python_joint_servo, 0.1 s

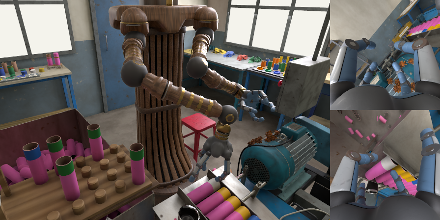R joints 25 86 -111 85 79 -78 54, 745 -141 899, 5 -20 -98, 99 16 2, 60, tips 0 -41 179, 121 0 175, -1 39 179, -122 0 174. L joints -43 83 137 134 28 -116 -29, 645 246 1084, 97 -26 0, -26 -97 0, 79, tips 0 50 179, 49 0 179, 0 -49 179, -49 0 179. Torso joints 399. Base. Camera 1321 -666 1598, -80 40 -45, 44 90 1
right.servo_j([0.442, 1.500, -1.938, 1.476, 1.379, -1.353, 0.935])
right.gripper.move(0.060)
right.move_thumb(0.000, -0.041, 0.179)
right.move_index(0.121, 0.000, 0.175)
right.move_middle(-0.001, 0.039, 0.179)
right.move_ring(-0.122, 0.000, 0.174)
left.servo_j([-0.749, 1.446, 2.388, 2.335, 0.486, -2.019, -0.503])
left.gripper.move(0.079)
left.move_thumb(0.000, 0.050, 0.179)
left.move_index(0.049, 0.000, 0.179)
left.move_middle(0.000, -0.049, 0.179)
left.move_ring(-0.049, 0.000, 0.179)
torso.move(0.399)
base.move(0.000, 0.000, 0.000)

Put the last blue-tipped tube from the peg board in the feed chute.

right.servo_j([0.494, 1.556, -1.886, 1.535, 1.436, -1.398, 0.956])
right.gripper.move(0.069)
right.move_thumb(0.000, -0.044, 0.179)
right.move_index(0.141, 0.000, 0.161)
right.move_middle(-0.001, 0.045, 0.179)
right.move_ring(-0.141, 0.000, 0.162)
left.servo_j([-0.748, 1.443, 2.391, 2.331, 0.489, -2.019, -0.506])
left.move_index(0.050, 0.000, 0.179)
torso.move(0.402)
